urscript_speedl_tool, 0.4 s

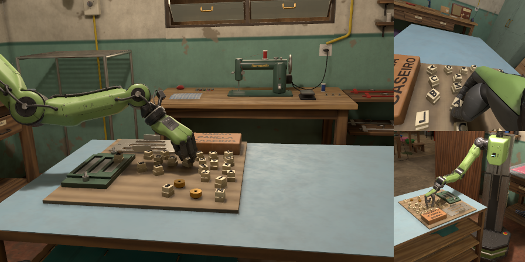R -40 371 1030, 18 95 24, 79 0 -61, 8, tips 15 31 125, 15 64 126, 6 43 74, -10 40 66. Base. Camera 407, -1 27 96, 100 3 0

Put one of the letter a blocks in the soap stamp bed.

speedl(in_tool([0.000, 0.000, 0.000, 0.00, 0.00, 0.00]), a=5)
rq_move(255)
set_thumb([0.000, 0.000, 0.000])
set_index([0.000, 0.000, 0.000])
set_middle([0.001, 0.000, -0.005])
set_ring([0.000, 0.000, -0.005])
set_base([0.000, 0.000, 0.000])
